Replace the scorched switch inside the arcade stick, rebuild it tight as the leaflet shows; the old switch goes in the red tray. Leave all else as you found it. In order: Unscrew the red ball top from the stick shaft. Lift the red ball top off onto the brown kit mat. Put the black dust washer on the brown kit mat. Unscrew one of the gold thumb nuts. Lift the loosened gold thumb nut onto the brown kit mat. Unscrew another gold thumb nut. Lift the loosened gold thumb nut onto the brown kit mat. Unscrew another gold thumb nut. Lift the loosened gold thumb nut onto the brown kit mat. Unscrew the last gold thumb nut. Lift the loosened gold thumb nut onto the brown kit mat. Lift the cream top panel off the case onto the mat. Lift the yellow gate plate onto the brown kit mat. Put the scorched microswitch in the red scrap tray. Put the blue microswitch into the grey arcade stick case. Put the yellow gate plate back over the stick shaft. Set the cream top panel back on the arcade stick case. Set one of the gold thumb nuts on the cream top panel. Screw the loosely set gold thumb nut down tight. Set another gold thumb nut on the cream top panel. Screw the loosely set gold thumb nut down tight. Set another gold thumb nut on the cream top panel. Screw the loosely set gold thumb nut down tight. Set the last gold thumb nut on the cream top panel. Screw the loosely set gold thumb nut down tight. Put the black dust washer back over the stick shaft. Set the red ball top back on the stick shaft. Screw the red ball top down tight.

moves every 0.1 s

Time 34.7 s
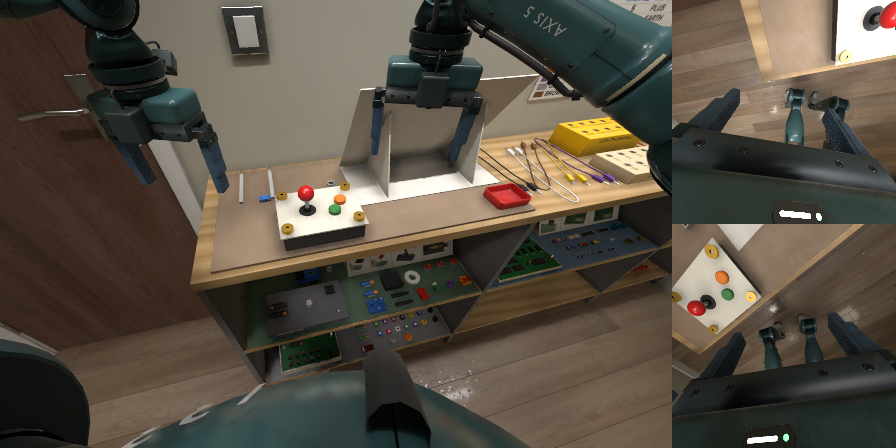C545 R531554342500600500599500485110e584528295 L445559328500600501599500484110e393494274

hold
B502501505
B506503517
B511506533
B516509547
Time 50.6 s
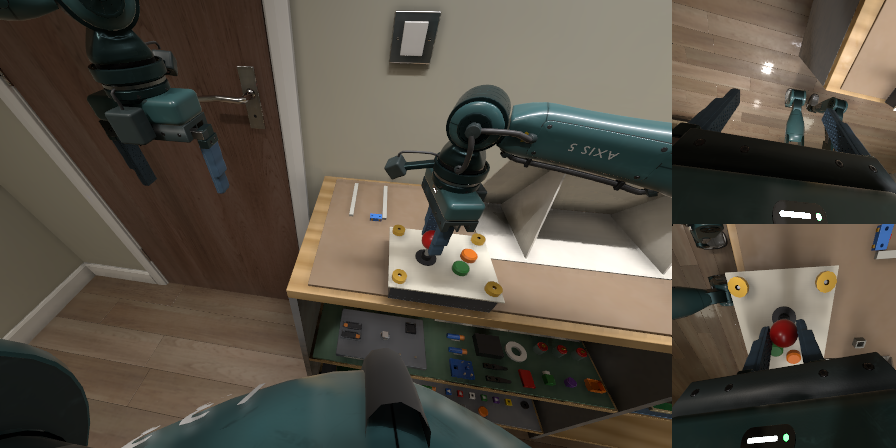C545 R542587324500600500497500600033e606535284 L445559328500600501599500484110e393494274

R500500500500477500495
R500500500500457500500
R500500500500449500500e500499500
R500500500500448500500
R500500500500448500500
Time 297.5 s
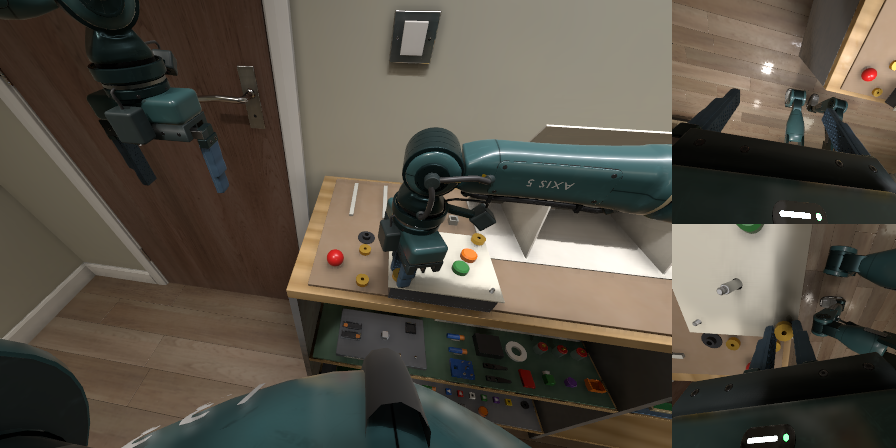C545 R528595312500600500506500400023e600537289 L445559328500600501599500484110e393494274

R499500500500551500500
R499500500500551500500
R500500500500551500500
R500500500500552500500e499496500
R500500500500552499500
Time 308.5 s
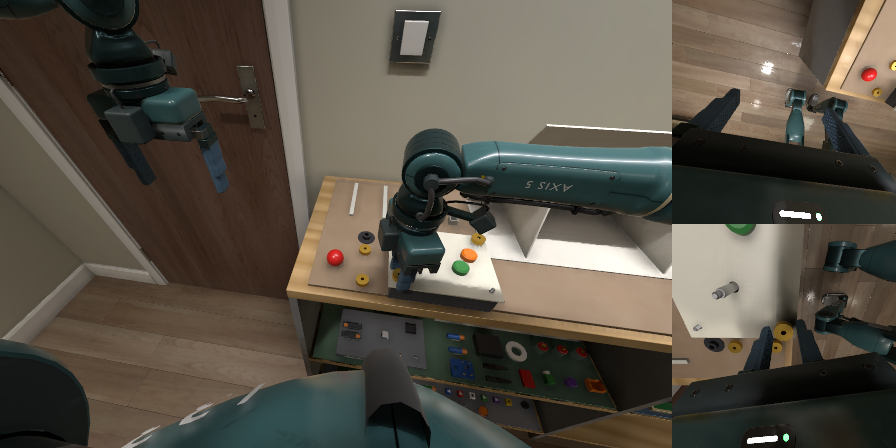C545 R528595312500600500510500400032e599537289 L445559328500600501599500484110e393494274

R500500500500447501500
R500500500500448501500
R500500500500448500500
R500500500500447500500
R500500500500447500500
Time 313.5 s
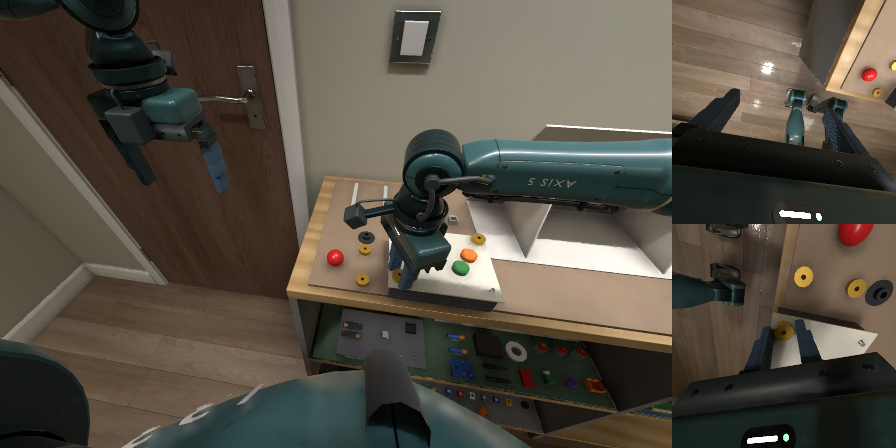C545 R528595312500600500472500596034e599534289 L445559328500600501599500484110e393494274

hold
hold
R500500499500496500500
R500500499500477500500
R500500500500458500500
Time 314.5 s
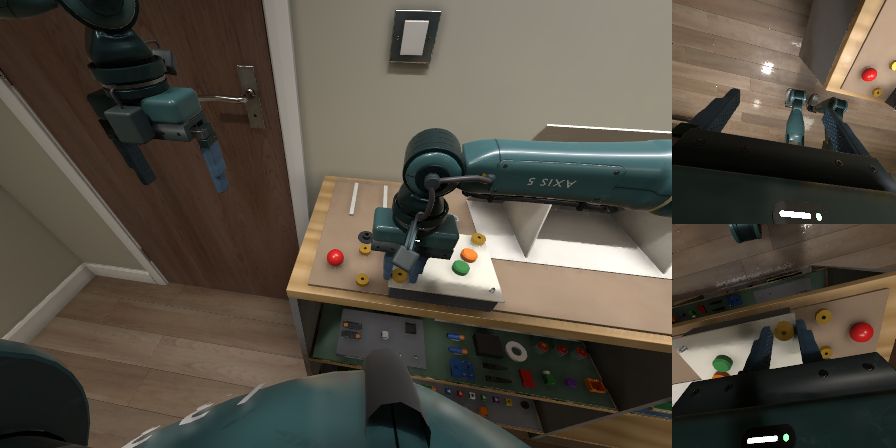C545 R528595312500600500400500504032e600535289 L445559328500600501599500484110e393494274

R500500500500447500500
R500500500500448501500
R500500500500448501500
R500500500500447500500
R500500500500447500500
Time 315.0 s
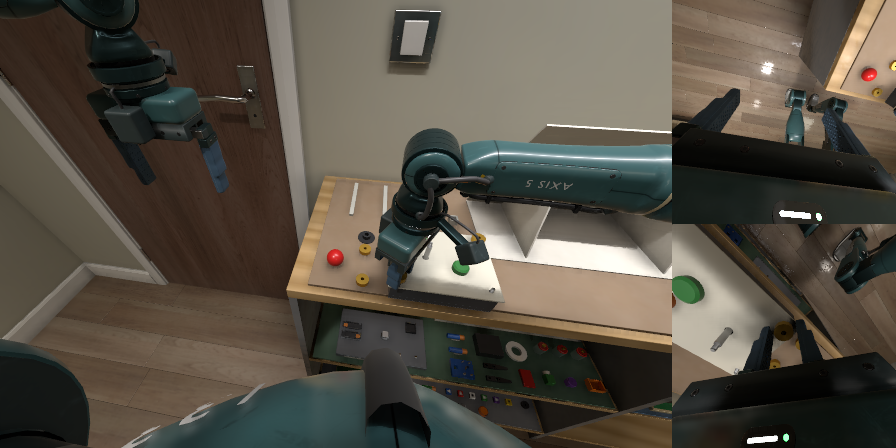C545 R528595312500600500443500418032e599537289 L445559328500600501599500484110e393494274

R500500500500447501500e499498500
R500500500500448501500
R500500500500448501500
R500500500500447500500
R500500500500447500500
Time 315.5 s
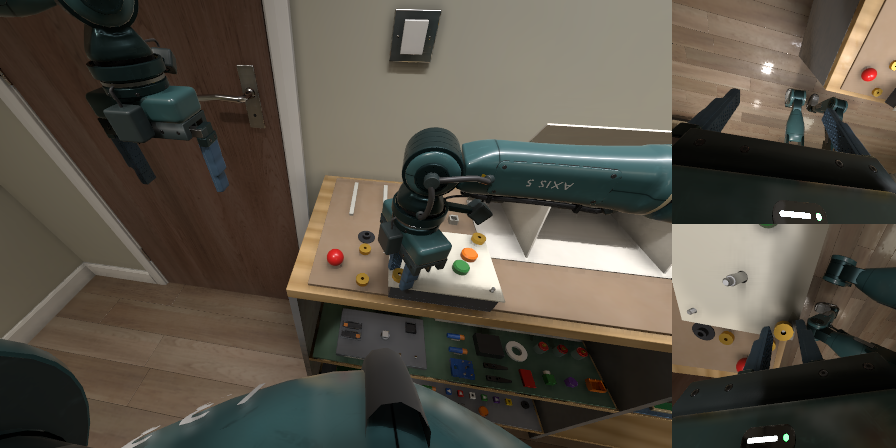C545 R528595312500600500539500408032e599537289 L445559328500600501599500484110e393494273

R500500500500448501500
R500500501500448501500
R500500500500447500500e500497500
R500500500500447500500
R500500500500448500500
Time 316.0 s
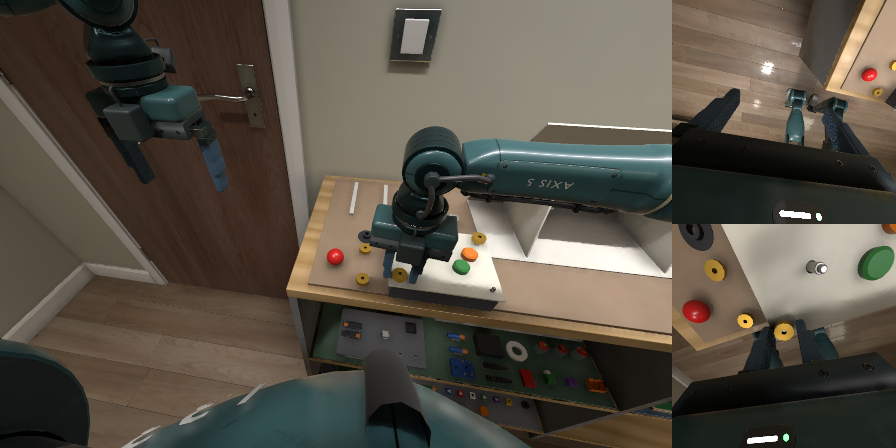C545 R528594312500600500597500474032e600537289 L445558328500600501599500484110e393494273

R500500500500448501500
R500500500500447501500
R500500500500447500500
R500500500500451500500
R500500500500470500500
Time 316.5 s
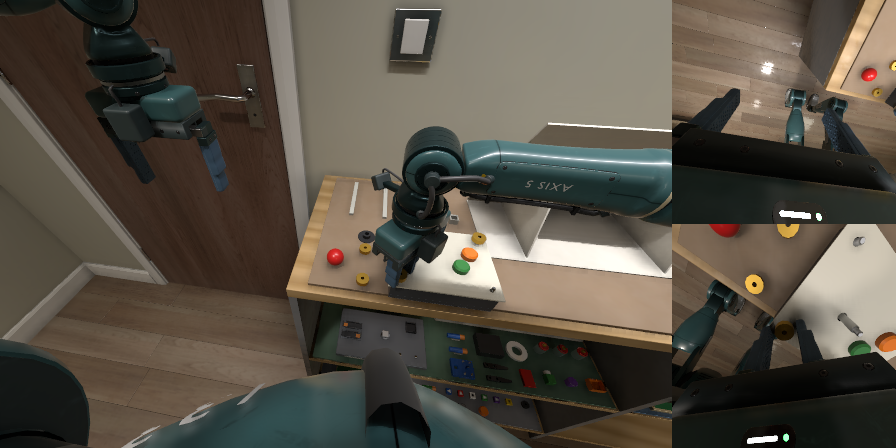C545 R528594312500600500571500570032e600538289 L445558328500600501599500484110e393494273

R500501500500490500500
hold
R500500500500500500482
hold
hold
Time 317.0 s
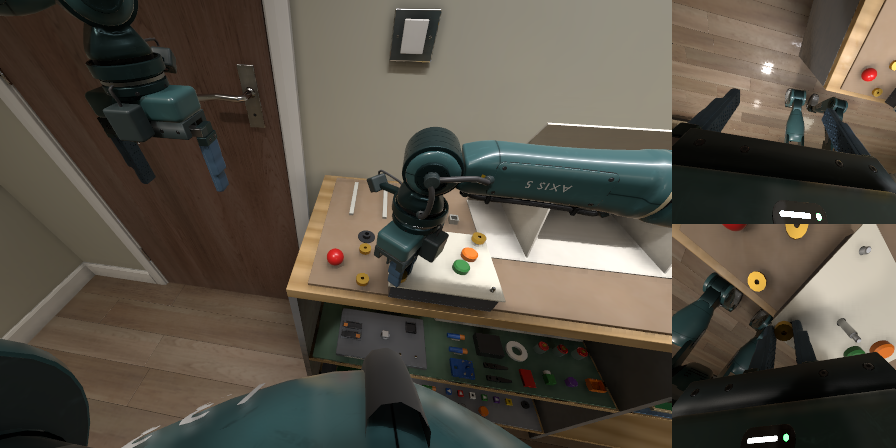C545 R528595312500600500569500573023e600538289 L445558328500600501599500484110e393494273

hold
hold
hold
R499500500500523500500e500495500
R499500500500547500500
R500500500500554500500
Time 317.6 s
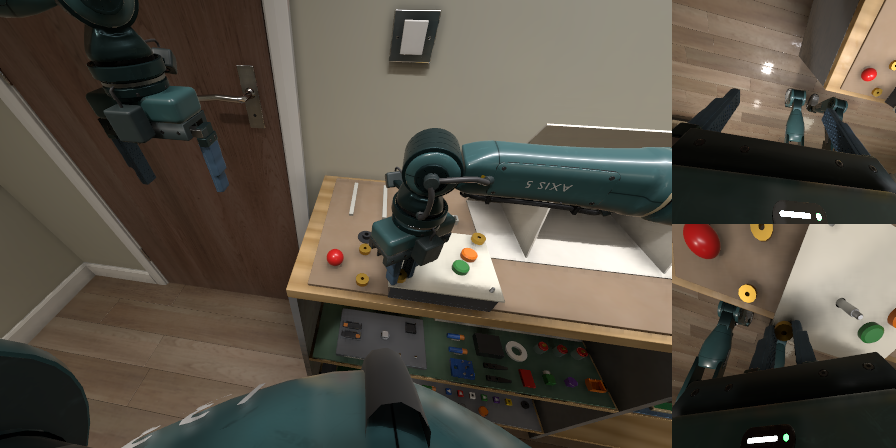C545 R528595312500600500589500545022e599538289 L445559328500600501599500484110e393494274

R500500500500554500500
R500500500500554499500
R500500500500555499500
R500500500500555499500
R500500500500554500500
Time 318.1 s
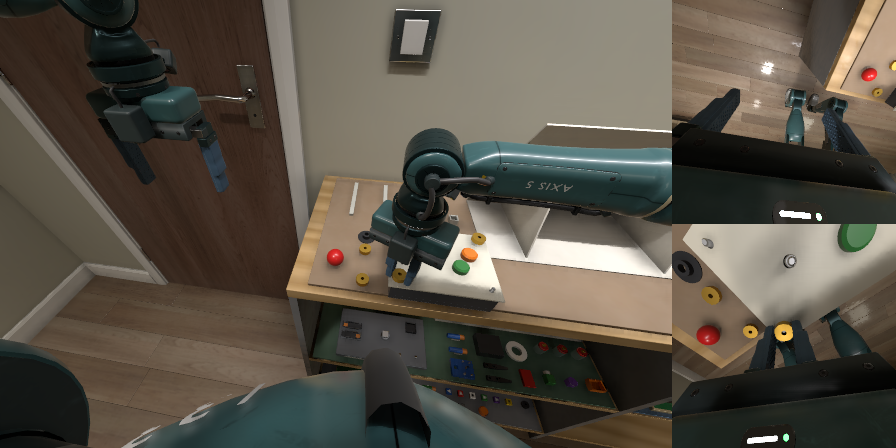C545 R528595312500600500584500445022e600538289 L445559328500600501599500484110e393494273

R500500500500554500500e499495500
R500500500500555499500
R499500500500555499500
R500500500500554500500
R500500500500554500500
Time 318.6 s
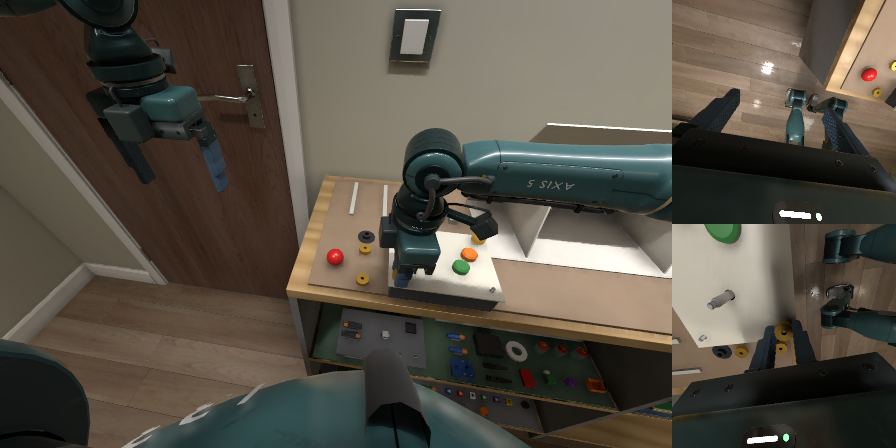C545 R528595312500600500485500401022e600536289 L445558328500600501599500484110e393494273

R500500500500555500500
R500500500499555500500
R499500500499553500500
R500500500500543500500
R500500500500533500500
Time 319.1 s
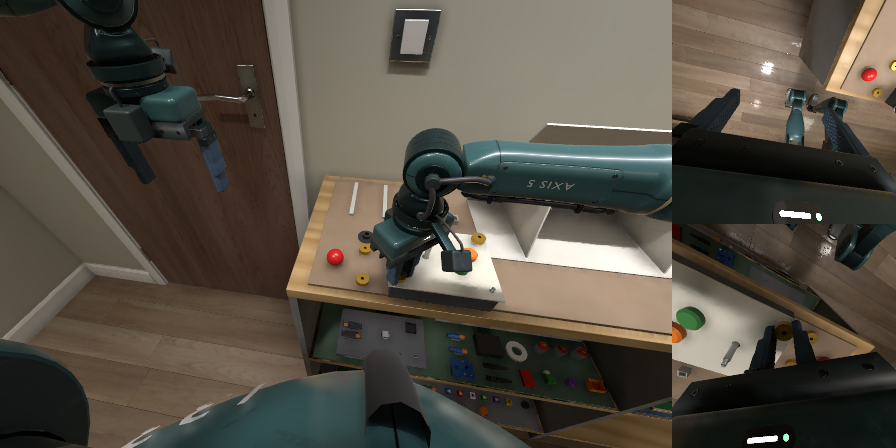C545 R528595312500600500412500452022e600536289 L445558328500600501599500484110e393494273

R500500500500528500500e500497500
R500500500500527500500
R499500500500527499500
R500500500499526499500
R500500500500520500500
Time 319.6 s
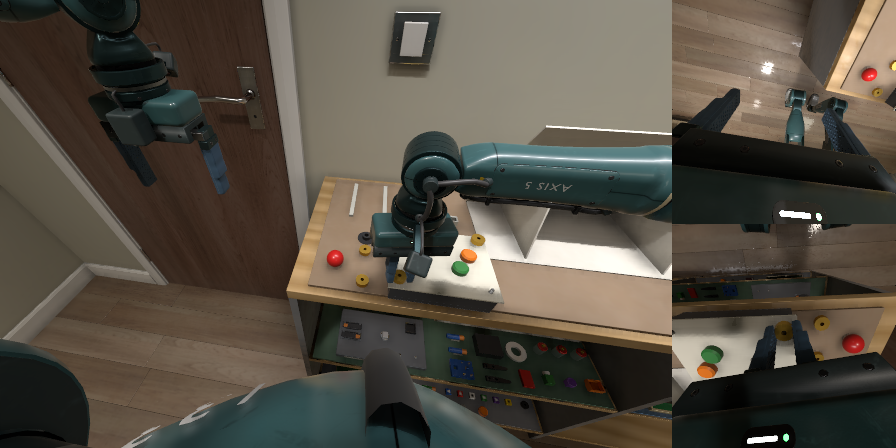C545 R528596312500600500400500496022e599536289 L445560328500600501599500484110e393494274

R500500500500513500500
R500500500500496500500 L500500500
hold
hold
hold
hold
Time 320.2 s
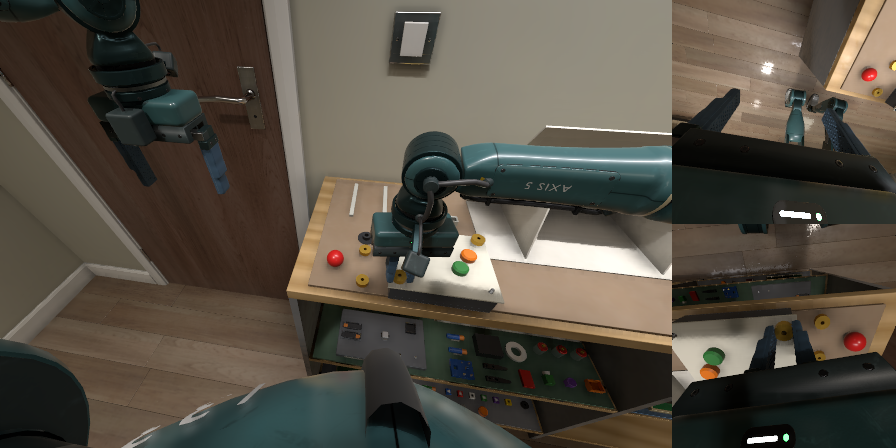C545 R528596312500600500400500500022e600537289 L445560328500600501599500484110e393494274

R500500500500507500500
R500500500500514500500
R500500500500511500500
R500500500500505500514
R500500500500502500510
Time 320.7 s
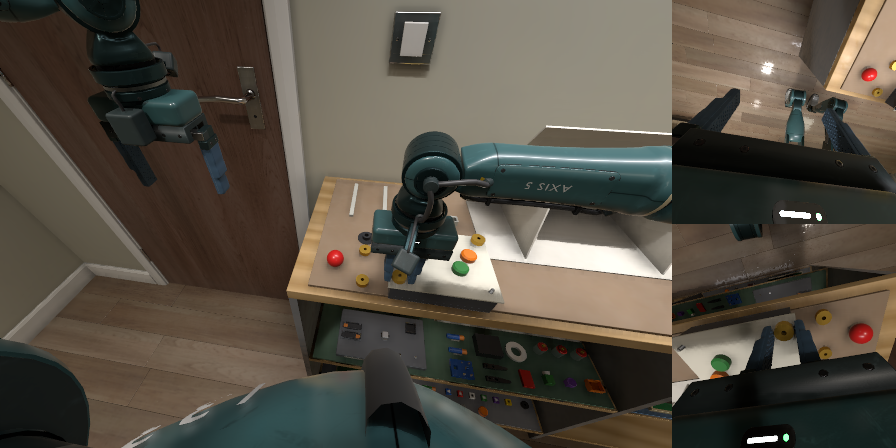C545 R528596312500600500401500513033e600537289 L445560328500600501599500484110e393494274

hold
hold
hold
hold
R499488501500495500500
R498478504500488500500
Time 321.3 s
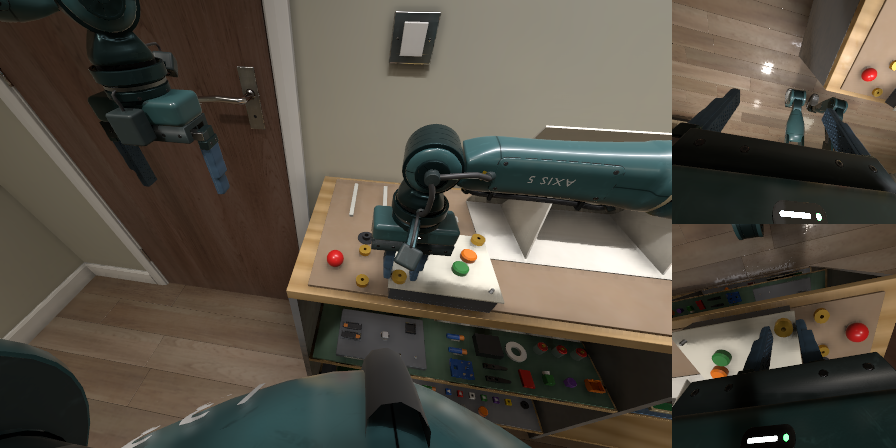C545 R528592313500600500400500508032e599536289 L445560328500600501599500484110e393494274

R496482508500473500500
R495492512500459500500
R493498514500452500500
R493500515500449501500
R493501515500448501500
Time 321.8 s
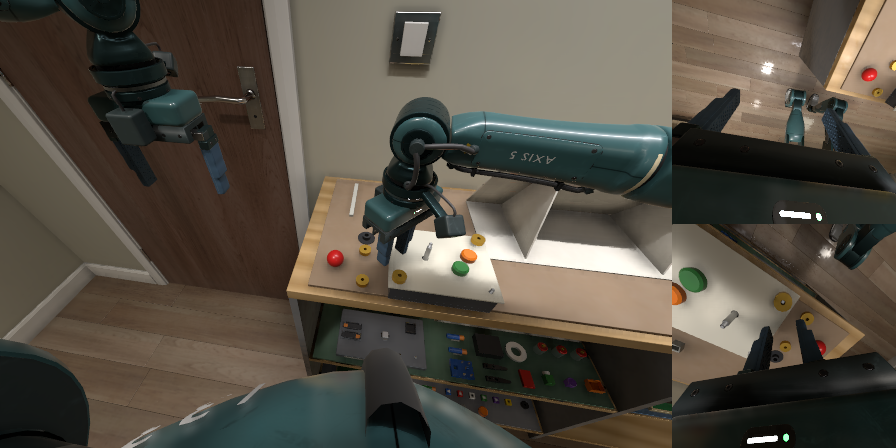C545 R525589319500600500420500440032e595535291 L445560328500600501599500484110e393494274

R493501515500449500500
R493500514500449500500
R493500514500448501500e489499505
R493501515500449501500
R493500515501449501500
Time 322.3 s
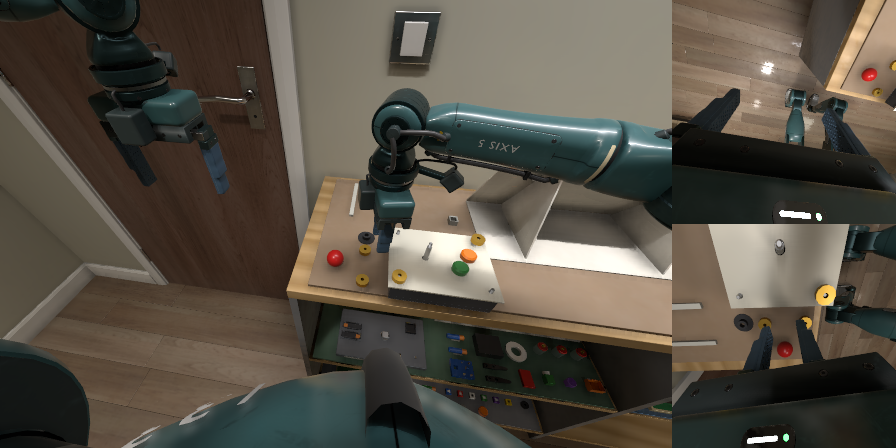C545 R520589328500600499515499401032e589536294 L445559328500600501599500484110e393494274

R493500514501449501500
R493501514500448500500
R493501515500448500500
R493503514500451500500
R495515511501461501500
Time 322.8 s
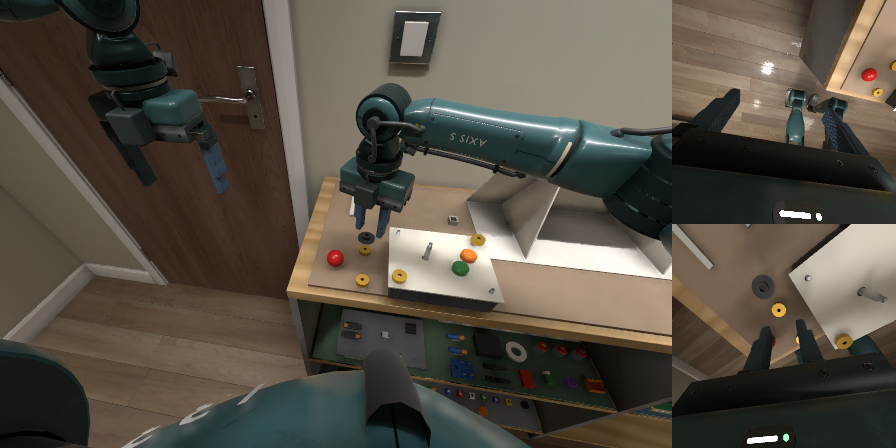C545 R516590335500600499589500455032e582538297 L445559328500600501599500484110e393494274

R497528508501472501500
R499531504500485500500
R499526501500495500500
R499514499
hold
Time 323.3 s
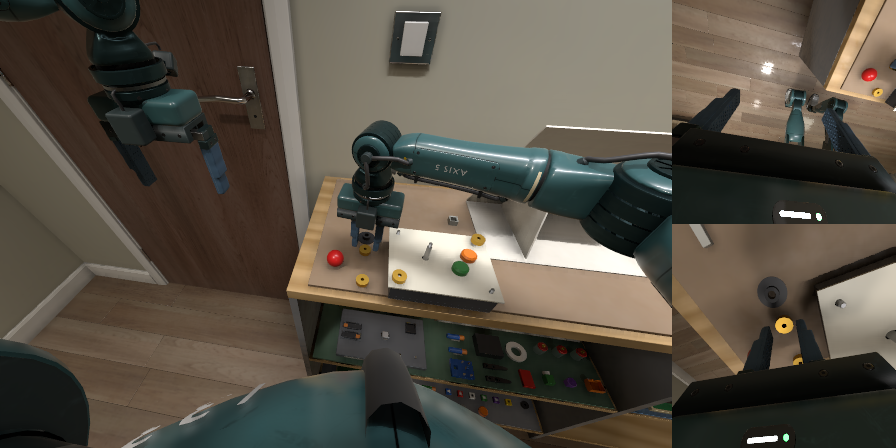C545 R516603337500600500596500473032e580544297 L445559328500600501599500484110e393494274

R500500500
hold
R500501500
R500507500
R501512500
R500511500
R500507500
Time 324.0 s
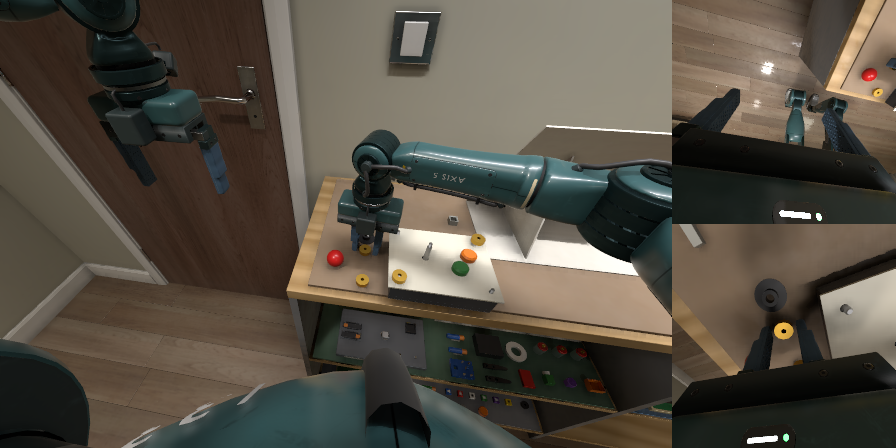C545 R516607337500600500596500473032e580546297 L445559328500600501599500484110e393494274

R500503500
hold
R500500501500500499488
hold
R500500500
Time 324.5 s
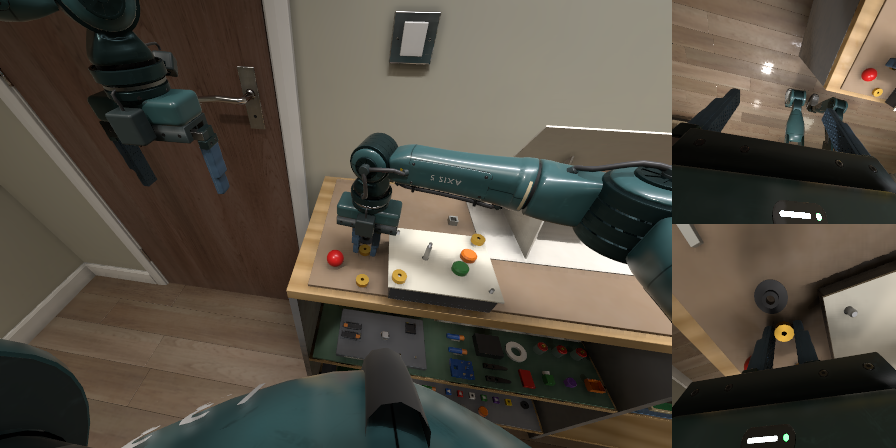C545 R516607337501600500596499473025e579547297 L445559328500600501599500484110e393494274

hold
hold
R500500500500500500494
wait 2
R500486500
R501472500
R503462501500498500500
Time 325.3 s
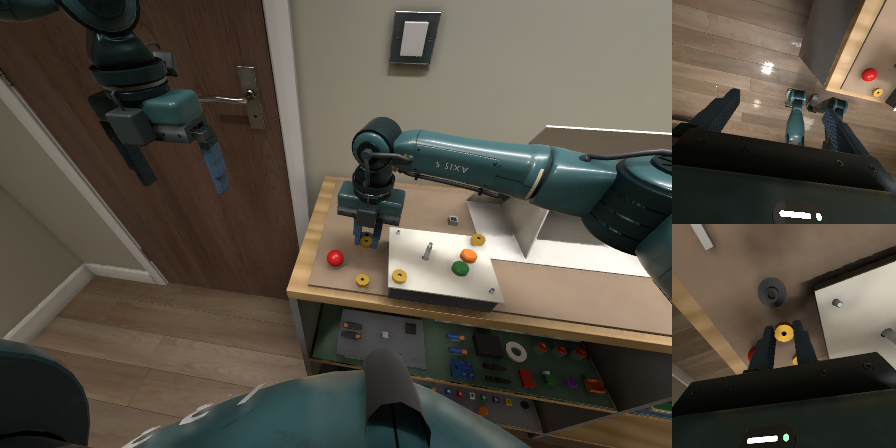C545 R516601337500600500596500473024e580544297 L445559328500600501599500484110e393494274

R508461502500494500500
R524471505500483501500
R539486507500473501500
R535502506500476500500
R522512504500485499500
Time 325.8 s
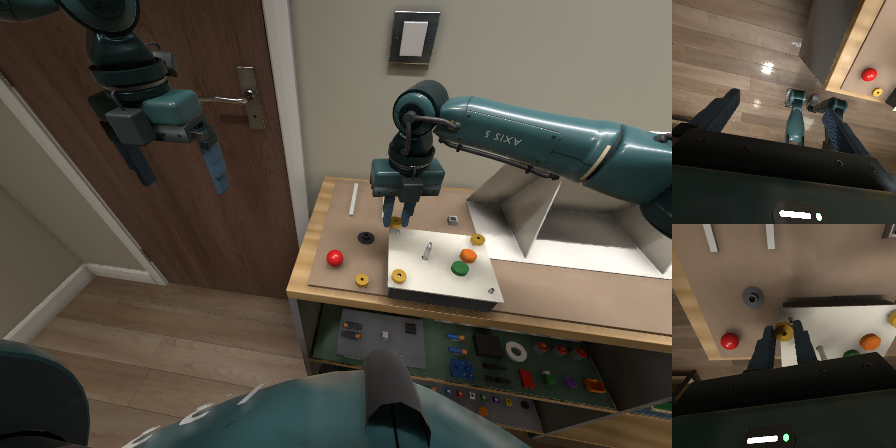C545 R530591340500600500600500507024e590538294 L445559328500600501599500484110e393494274

R509510502499493499500
R503503501500498500500
hold
hold
hold
R500502500
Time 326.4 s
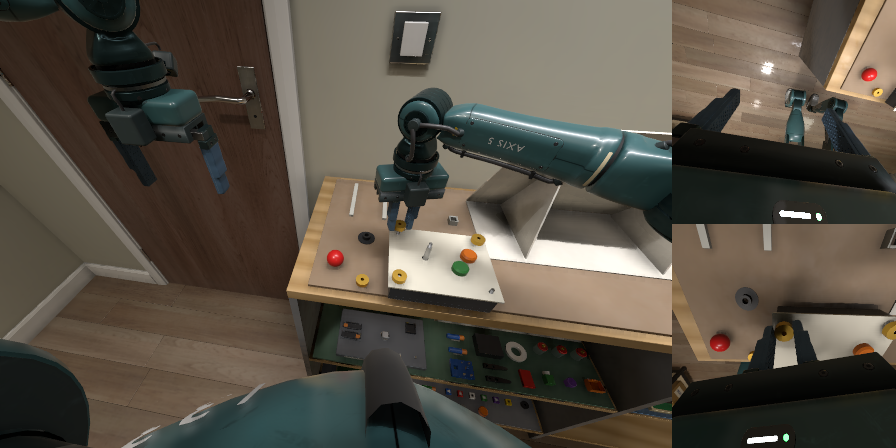C545 R532592340500600500599500511024e591540293 L445559328500600501599500484110e393494274

R501503499
R501504499
R500504500
R500505500
R500504500
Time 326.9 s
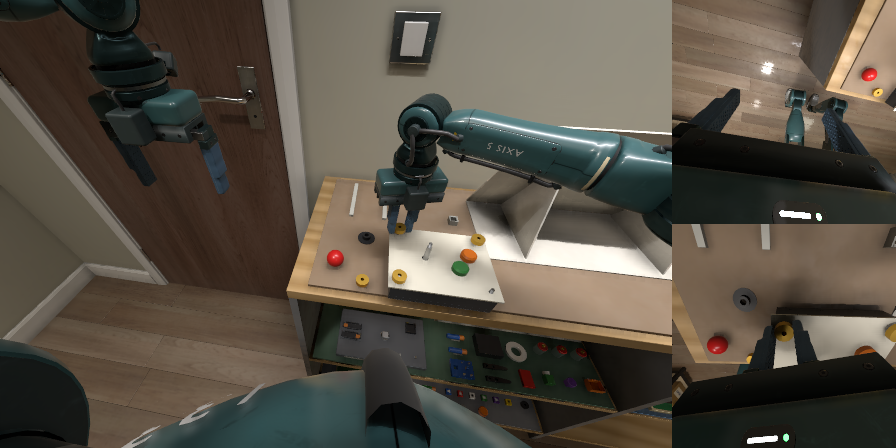C545 R532595340500600500599500511024e592541293 L445559328500600501599500484110e393494274

R500503500
R500500500
hold
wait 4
R500500500500523500500
R500500500500546500500
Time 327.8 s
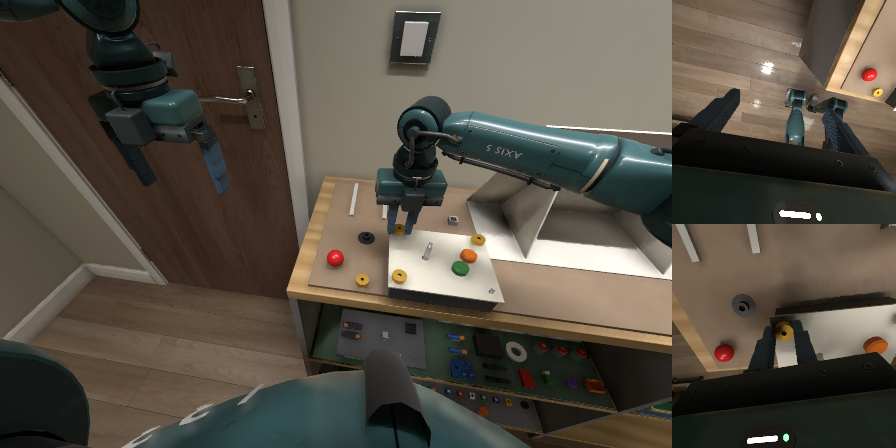C545 R532595340500600500599500487024e592541293 L445559328500600501599500484110e393494274

R500500500500553500500
R500500500500553499500
R500500500500554499500
R500500500500554500500
R500500500500554500500
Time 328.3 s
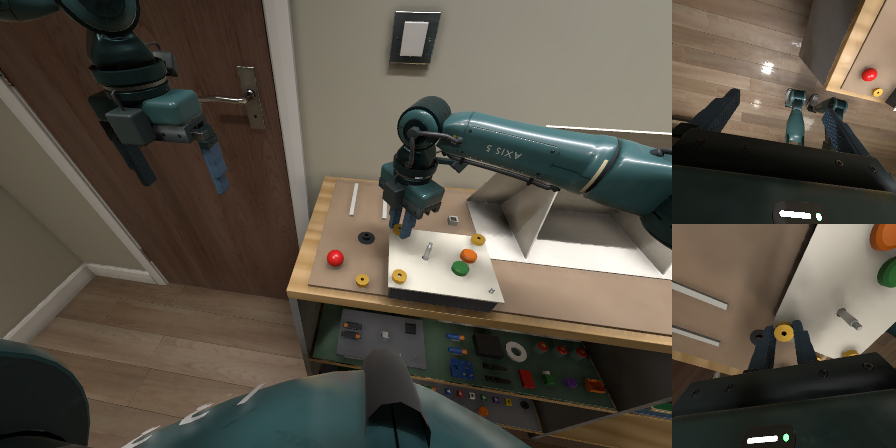C545 R532595340500600500550500413024e592541293 L445559328500600501599500484110e393494274

R500500500500554500500
R500500500500555500500
R500500500500555500500
R500500501500554499500
R500500501500554499500
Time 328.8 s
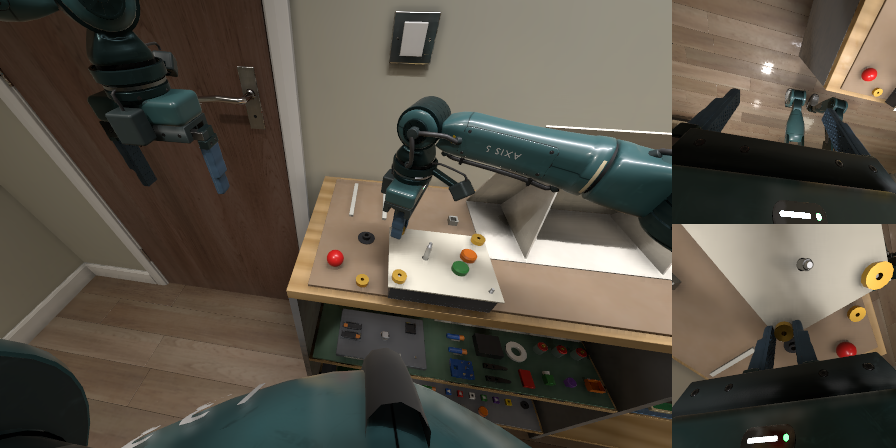C545 R532595340500600500442500419024e592542293 L445559328500600501599500484110e393494274

R500500501500554500500
R500500501500554500500e501497500
R500500501500555499500
R500500501500555499500
R500500501501554499500
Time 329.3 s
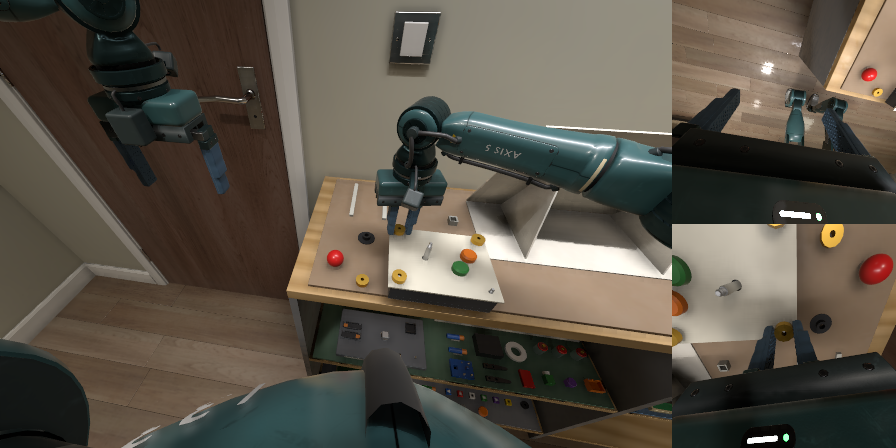C545 R532595340500600499400500509024e591541293 L445559328500600501599500484110e393494274

R500500501501554499500
R501500501500554499500
R501500501500554499500
R501500501500555499500
R501500501500555499500
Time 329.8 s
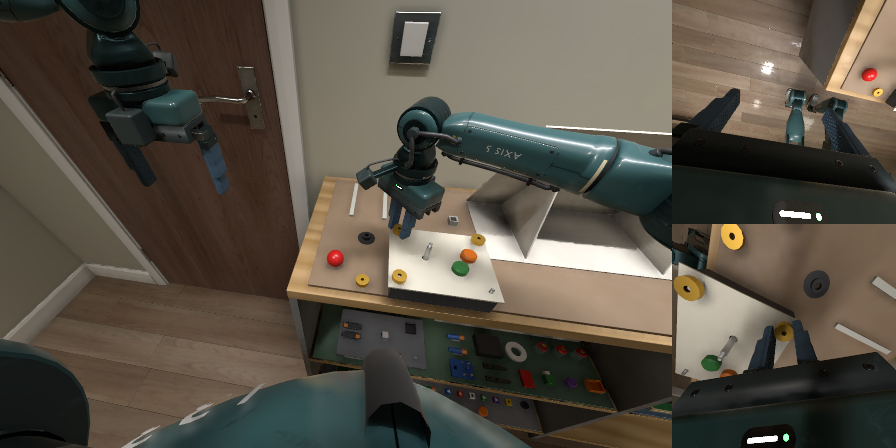C545 R532595340500600500457500590024e592541293 L445559328500600501599500484110e393494274

R501500501500554499500
R501500501500550499500
R501500501500532499500
hold
hold
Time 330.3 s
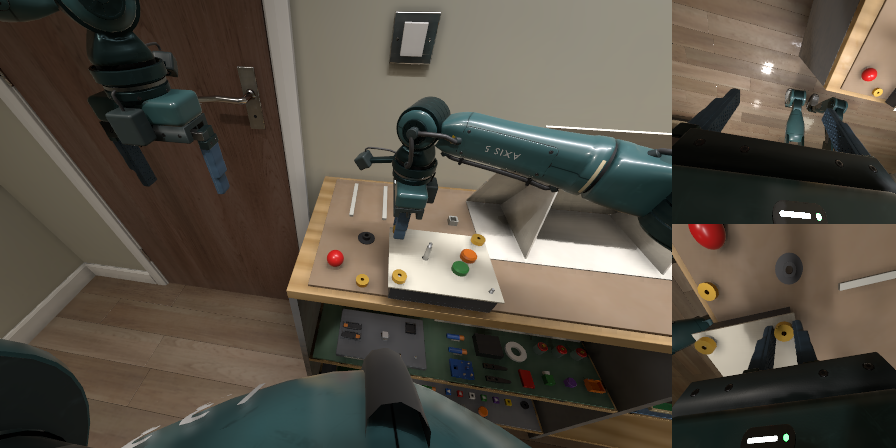C545 R532595340500600500514500599024e591541293 L445559328500600501599500484110e393494274

R501500500500500500500
hold
R501500500500500500515
R501500500500500500507
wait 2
R499500500500496500500
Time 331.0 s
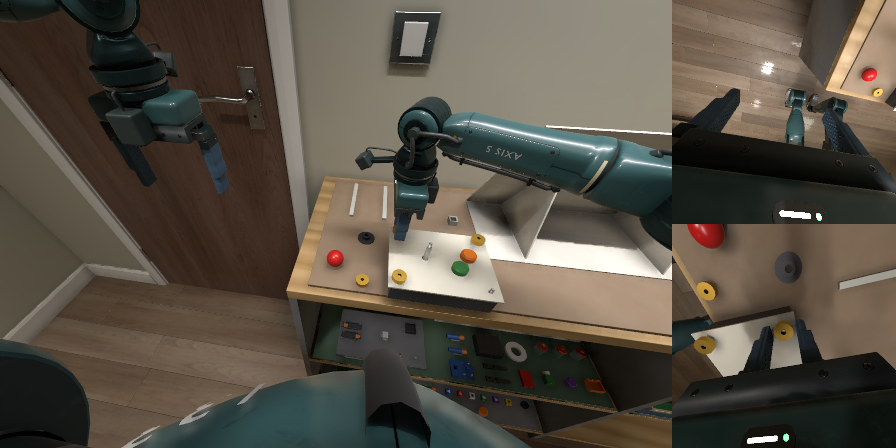C545 R532595340500600500515500599031e592541293 L445559328500600501599500484110e393494274

R500500500500478500500
R500500500500458500500
R500500500500449500500
R500500500500447500500
R500500500500447501500
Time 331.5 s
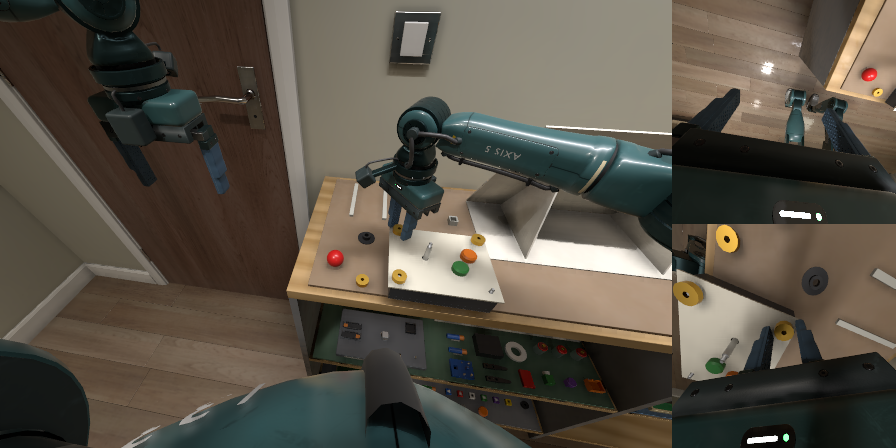C545 R532595340500600500453500588031e592542293 L445559328500600501599500484110e393494274

R500500500500447501500
R500500500500448500500
R500500500500448500500
R500500500500447500500
R500500500500447500500
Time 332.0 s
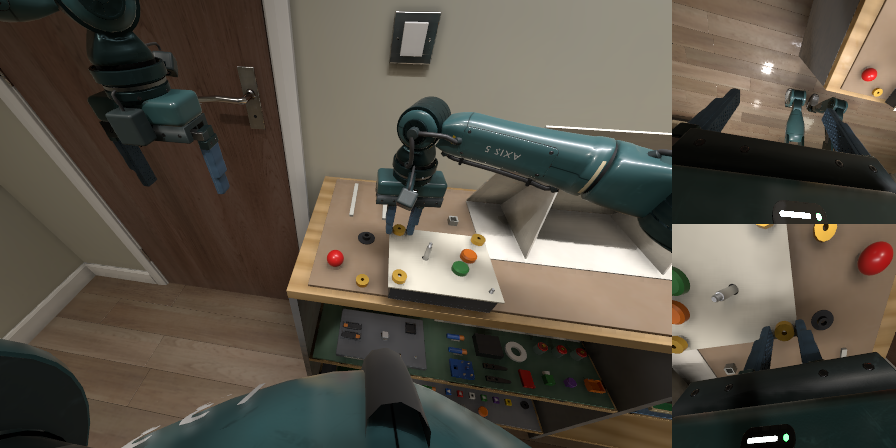C545 R532595340500600500400500497031e592542293 L445559328500600501599500484110e393494274

R500500500500447501500
R500500500500448501500e501497500
R500500500500448500500
R500499500500447500500
R500500500500447501500
